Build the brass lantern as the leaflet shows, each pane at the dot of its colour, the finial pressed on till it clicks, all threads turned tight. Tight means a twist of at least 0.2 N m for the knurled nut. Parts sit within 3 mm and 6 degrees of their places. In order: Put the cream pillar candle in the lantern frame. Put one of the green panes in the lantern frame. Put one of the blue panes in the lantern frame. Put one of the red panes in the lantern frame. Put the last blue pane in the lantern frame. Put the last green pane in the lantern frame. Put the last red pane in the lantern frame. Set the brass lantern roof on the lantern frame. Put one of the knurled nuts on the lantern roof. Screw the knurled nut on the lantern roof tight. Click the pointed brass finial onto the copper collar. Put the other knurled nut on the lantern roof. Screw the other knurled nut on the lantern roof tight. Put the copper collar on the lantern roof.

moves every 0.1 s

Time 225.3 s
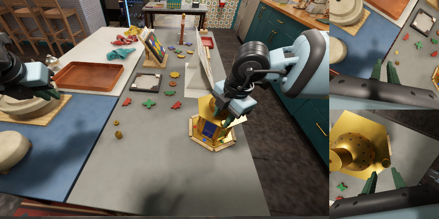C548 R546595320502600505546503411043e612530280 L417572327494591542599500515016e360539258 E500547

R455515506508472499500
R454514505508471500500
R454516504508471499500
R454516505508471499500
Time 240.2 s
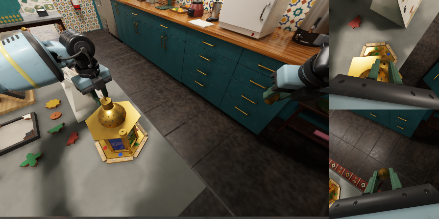C548 R582572324509589545598500481029e635527248 L441597346500600500568500573025e389546289 E500547

L499507501
L500506500
hold
hold
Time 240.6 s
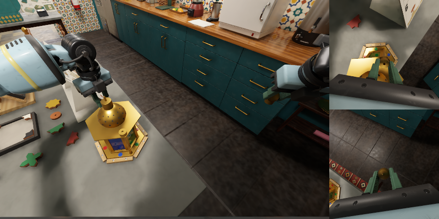C548 R582572324509589545598500481029e635527248 L441599346500600499568501573025e389547289 E500547

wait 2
L500502501
L500503501
L500503501
hold
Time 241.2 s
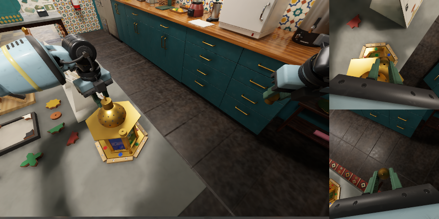C548 R582572324509589546598500481029e635527248 L441600347500600500568501573025e389547289 E500547

hold
L500502501500522500500
L500501500500545500500
L500501500500553500500
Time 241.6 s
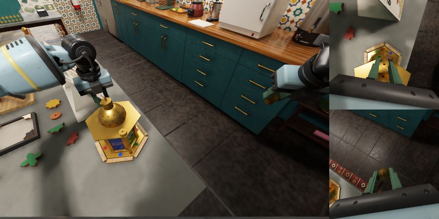C548 R582572324509589545598500481029e635527248 L441600346500600500593500538025e389547289 E500547

L500501500500554500500
L501501500500553500500
L501501501500554500500e501497500
L501501501500554500500
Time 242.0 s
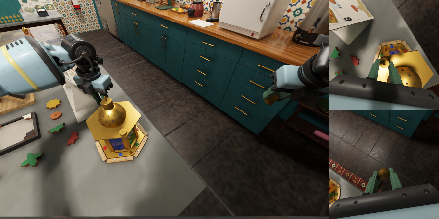C548 R582572324509589546598500481029e635527248 L441600347500600499591500459025e389548289 E500547

L502501500500553501500
L502501500500554501500
L502501500500553500500
L502501500500554499500
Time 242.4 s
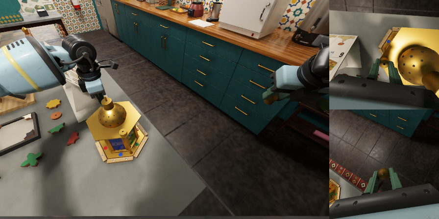C548 R582573324509589545598500481029e635527248 L440600347499600500533500405025e389547289 E500547

L503501500500554500500
L503501499500553500500
L503501499500554500500e500497500
L503501499499554500500
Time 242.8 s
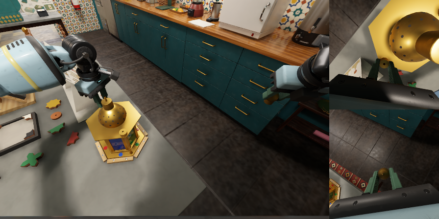C548 R582573324509589546598500481029e635527248 L440601347499600500453500412025e389547289 E500547

L503501498499553500500
L503501498499554500500
L502501498499554500500
L502501498499553500500
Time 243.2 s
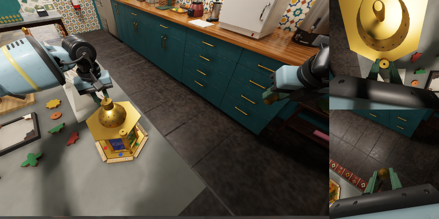C548 R582573324509589545598500481029e635527248 L440601347500600500404500474025e389547289 E500547

L502501498499553500500
L502501498499554501500
L501501497499550501500e500497500
L501501497499530501500
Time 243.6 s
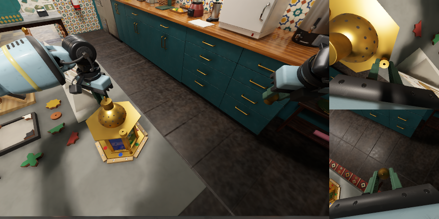C548 R582573324509589545598500481029e635527248 L441601347500600500411500546025e389547289 E500547

L501501498499510500500
hold
L501501498500500500500
hold
hold
